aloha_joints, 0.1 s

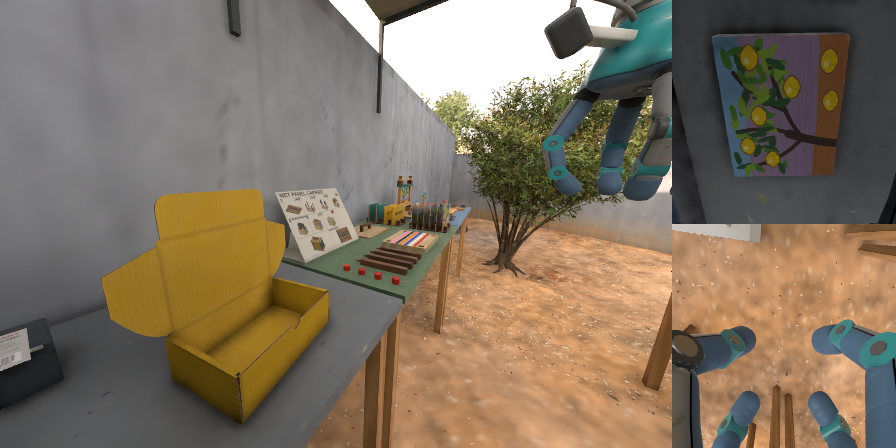R joints 79 69 -49 121 106 -104 109, 368 -252 321, 1 1 -100, 79 -61 0, 50, tips 0 -32 123, 31 0 123, 0 32 123, -32 0 123. L joints 47 95 -109 50 -31 54 -137, 216 804 59, -1 -1 -100, 20 -98 0, 126, tips 0 89 113, 89 0 113, 0 -90 112, -89 0 112. Torso joints 479. Base. Head 0 12. Camera 169 0 326, 98 0 -21, 0 -100 0
[0.815, 1.663, -1.909, 0.873, -0.534, 0.944, -2.385, 1.00, 0.000, 0.089, 0.113, 0.089, 0.000, 0.113, 0.000, -0.090, 0.112, -0.089, 0.000, 0.112, 1.370, 1.211, -0.855, 2.115, 1.854, -1.812, 1.903, 0.40, 0.000, -0.032, 0.123, 0.031, 0.000, 0.123, 0.000, 0.032, 0.123, -0.032, 0.000, 0.123, 0.479, 0.000, 0.000, 0.000, -0.001, 0.208]

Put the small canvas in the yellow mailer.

[0.758, 1.610, -1.897, 0.825, -0.488, 0.926, -2.402, 1.00, 0.000, 0.085, 0.115, 0.085, 0.000, 0.115, 0.000, -0.086, 0.115, -0.085, 0.000, 0.115, 1.370, 1.211, -0.855, 2.115, 1.854, -1.812, 1.903, 0.40, 0.000, -0.032, 0.123, 0.031, 0.000, 0.123, 0.000, 0.031, 0.123, -0.032, 0.000, 0.123, 0.479, 0.000, 0.000, 0.000, -0.001, 0.208]
